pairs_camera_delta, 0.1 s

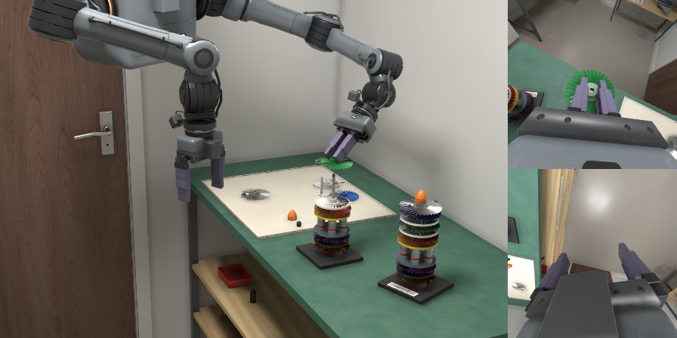R -113 42 1641, 0 94 33, -63 25 -73, 94. L 204 -35 1940, -59 77 -26, -65 -26 71, 19. Base. Camera 893, 0 -94 -33

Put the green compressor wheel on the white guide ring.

R: position x=+0 y=+0 z=+1 rotation rx=+0.1 ry=+0.0 rz=+0.0 | L: position x=+0 y=+13 z=+1 rotation rx=+0.0 ry=+0.9 rz=-0.1 grip=-19 | base forward=+0 left=+0 turn_left=+0.0
